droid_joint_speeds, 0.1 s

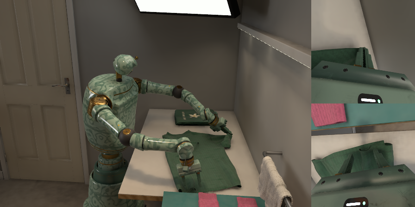R joints 82 32 -61 45 90 -92 -79, 699 -371 849, 25 -2 -97, -88 -43 -22, 59. L joints 95 22 -105 60 58 -67 -21, 768 255 875, 70 31 -64, 71 -32 62, 4. Torso joints 256. Base. Camera 1010 -1574 1708, -37 87 -33, 92 38 -1

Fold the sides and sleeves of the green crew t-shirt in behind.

[-0.01, 0.13, 0.02, 0.32, -0.05, 0.03, 0.16, 0.46, 0.00, 0.00, 0.00, 0.01, 0.00, 0.00, 0.00, 1.00, 0.000, 0.000, 0.000, 0.00]
